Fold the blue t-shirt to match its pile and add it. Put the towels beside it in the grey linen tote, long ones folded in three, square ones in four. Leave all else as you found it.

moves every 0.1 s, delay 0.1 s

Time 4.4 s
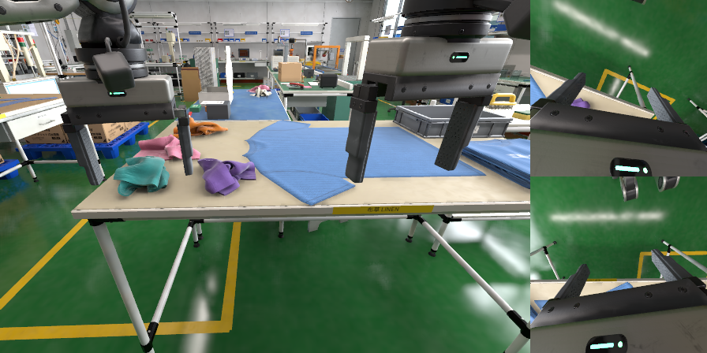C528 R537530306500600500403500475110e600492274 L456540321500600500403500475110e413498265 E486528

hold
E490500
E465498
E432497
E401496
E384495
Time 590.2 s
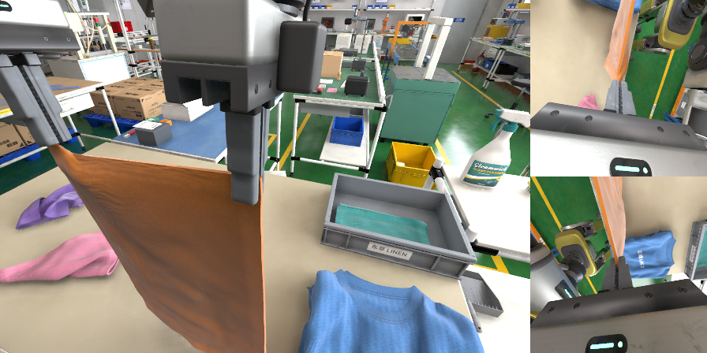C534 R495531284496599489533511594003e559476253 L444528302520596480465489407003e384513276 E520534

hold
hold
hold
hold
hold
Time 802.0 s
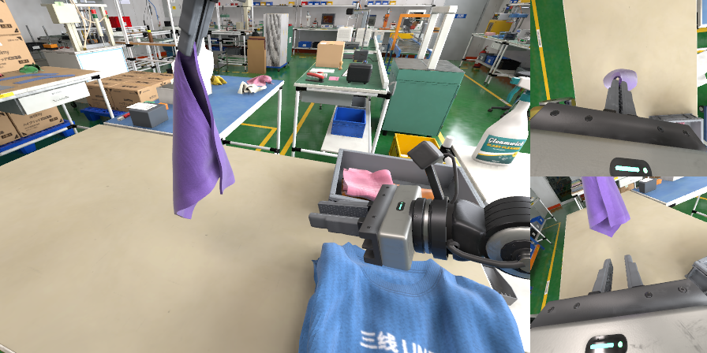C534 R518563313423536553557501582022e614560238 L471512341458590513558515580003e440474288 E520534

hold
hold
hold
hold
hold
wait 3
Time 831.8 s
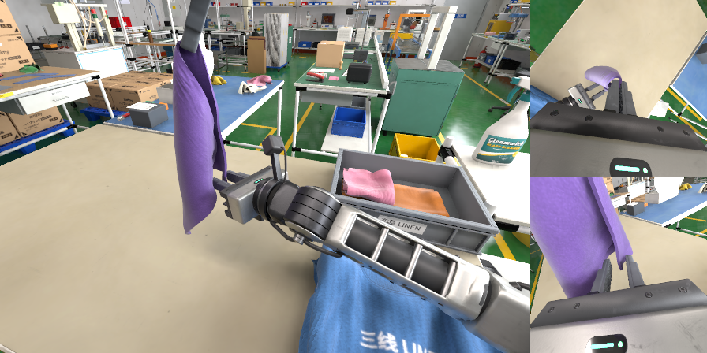C534 R477568343432523569571500570025e575567268 L472510339455589511490482598003e443472286 E520534

hold
hold
hold
hold
R500501502500500500492
R499501504
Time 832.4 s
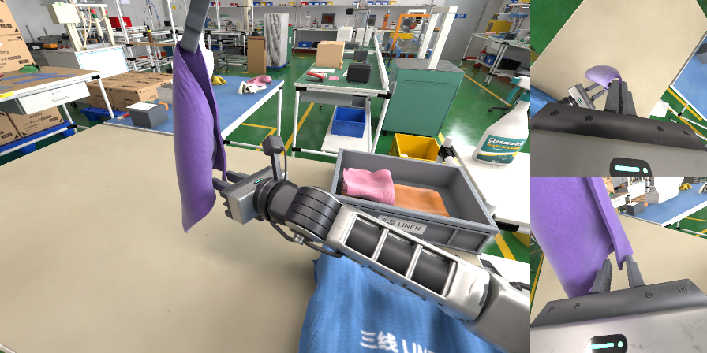C534 R477568343432523569571500570025e575567268 L472510339455589511490482598003e443472286 E520534

R498501505
R497501504
hold
hold
hold
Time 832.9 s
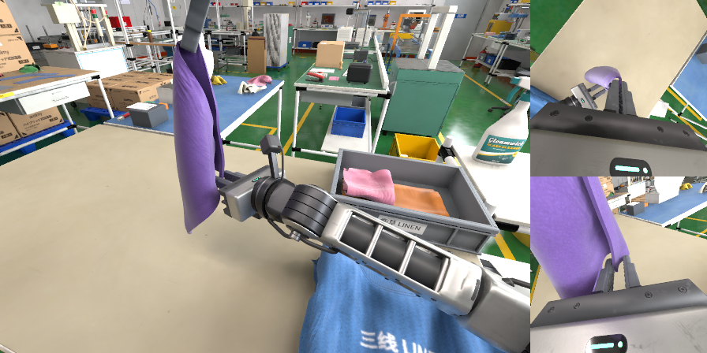C534 R476568345432523569571500570017e574567268 L472510339455589511490482598003e443472286 E520534

R500500501500500500492
hold
hold
hold
R500500500500500500495
hold
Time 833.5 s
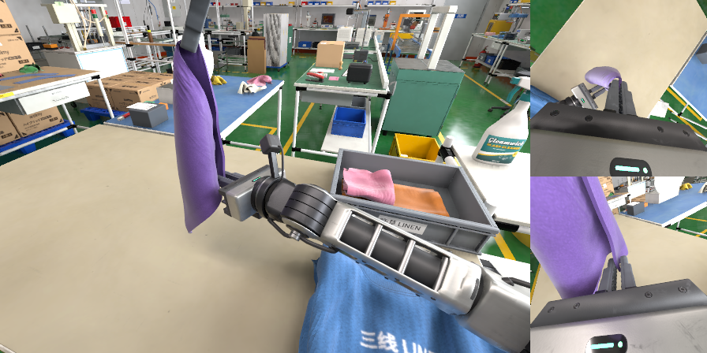C534 R476568345432523569571500570003e574567268 L472510339455589511490482598003e443472286 E520534

hold
hold
hold
R500500500500500500490
hold
hold
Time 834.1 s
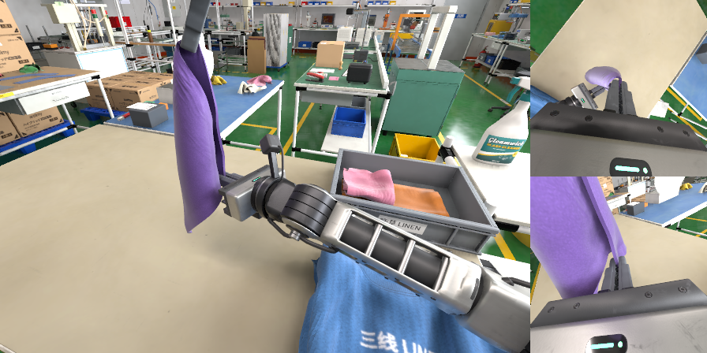C534 R476569345431523569571500570003e574567268 L472510339455589511490482598003e443472286 E520534

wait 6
R506496493497500497500 L499498499499501496500
R512492486494500494500 L498497498498503493500
R514490483493500492500 L497496497497504492500
R513491483493500492500 L498496497496504492500
R513491484493499492500e515472504 L498496498496503491500
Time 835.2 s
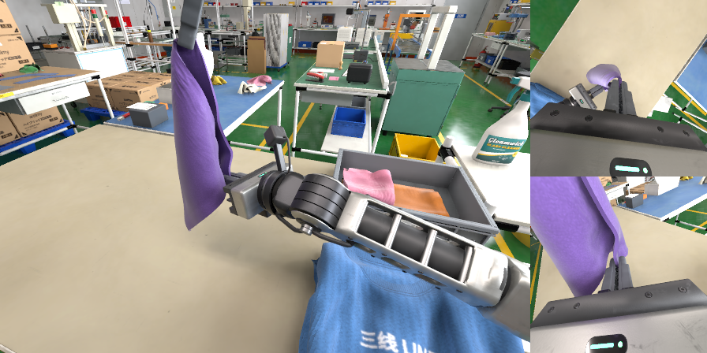C534 R481565340434534567571499570003e581559270 L471509338464593510493486599003e438473286 E520534

R514491483492499492500 L498496497496503491500
R514491483492500492500 L497496497497503492500
R514491483493500492500 L497496497497504492500
R514491484493500492500 L498496497496504492500
R513491484493499492500 L497497497496504492500
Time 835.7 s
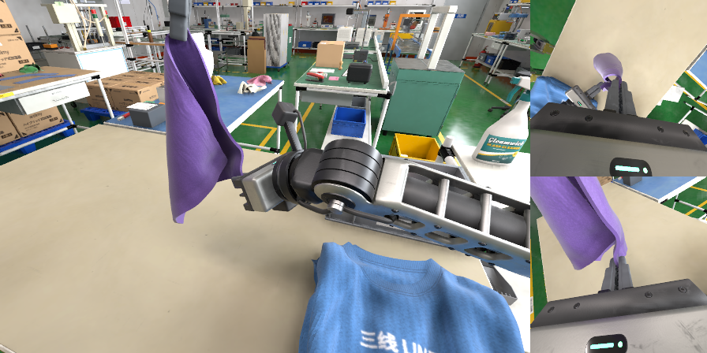C534 R488560331440551561571498571003e587546270 L470506337480598506498493600003e431474286 E520534

R513491483492499491500 L495502495496504490500
R512491482491499490500 L492506492496506488500e469514504
R512491481491499490500 L490508490496507488500e466517503
R512491481490498490500 L489509490496507488500
R513491481490498490500 L491509490496507488500
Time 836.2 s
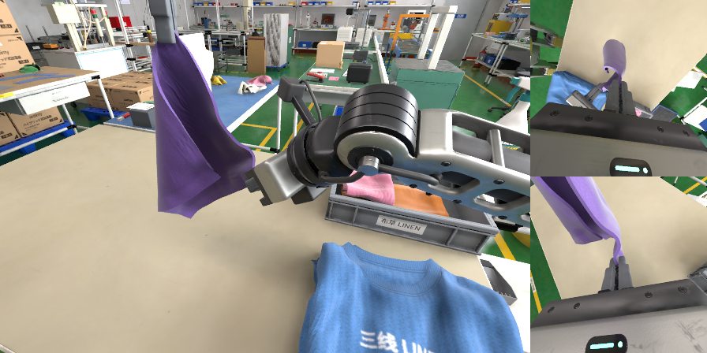C535 R495556321449569551569498572003e589534270 L466509333500600501508499600003e417481286 E520534

R513491482491498490500 L491508490496507488500
R512492482491498490500 L490508490496507489500e474521501
R511492482491498490500 L490509490496506489500e474525502
R508492482492496491500 L490512489496506488500e473527500
R505492483493493492500 L490515488497505488500
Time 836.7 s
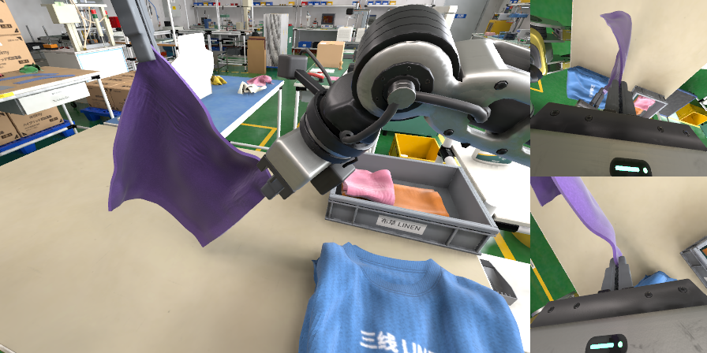C534 R502551311461585536566498575003e588525270 L461513328521598493519503598003e402492286 E520534

R503492483494492492500 L490516486498505489500
R502493483495492492500 L490517486498505489500
R503493483495491492500 L489517486498505489500
R503492484494491493500 L489516487497504489500e479534493
R503492483494491493500 L490516486497504489500
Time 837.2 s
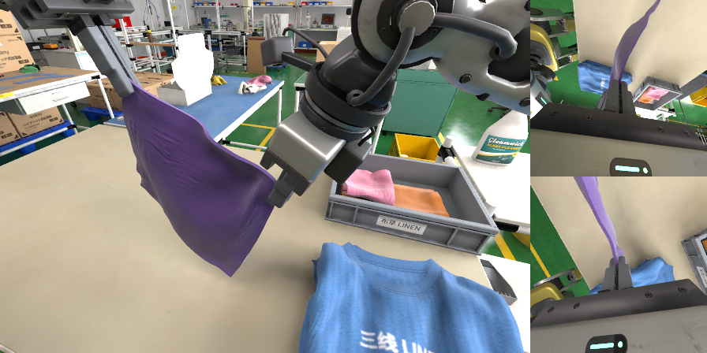C534 R504547302470593522553497584003e585519271 L456522321540591487528501596003e389509282 E520534

R502493483495492493500 L489517486498504490500
R500495483495493493500 L490516485499504494500
R498497483495493493500 L491516483
R497498483495493493500 L491516482498501501500
R496498483495494493500 L491516482498501501500
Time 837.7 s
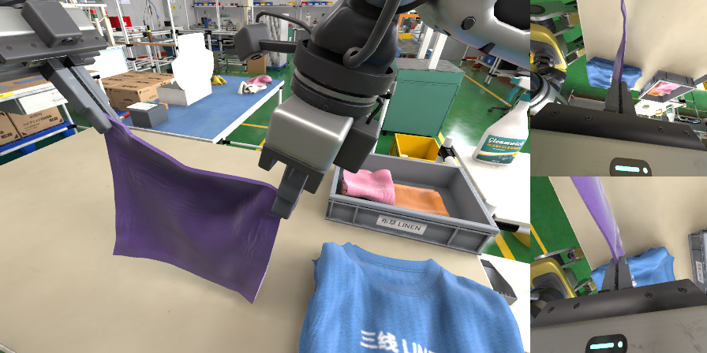C535 R504544293480598509541500591003e580514272 L451531312549585482533500594003e382523276 E520534

R495498483495494493500 L491516483
R495499483495494494500e489486500 L491515483499501501500
R495500483496496496500e495483496 L492510483498501501500
R495501484497498499500e498489497 L494505484498502501500
R497501490 L497502490
